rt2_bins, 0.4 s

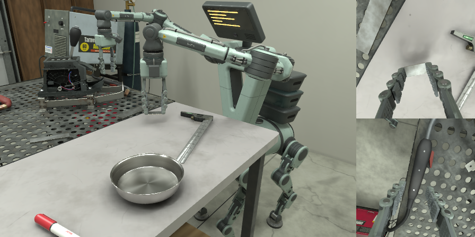R 612 -355 75, 0 0 -100, 95 32 0, 45. L 637 181 56, 0 1 -100, -90 43 0, 44. Camera 1043 986 400, -48 -78 -39, -85 52 1

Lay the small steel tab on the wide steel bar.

0 128 128 128 128 128 128 155 133 90 127 128 127 183 176
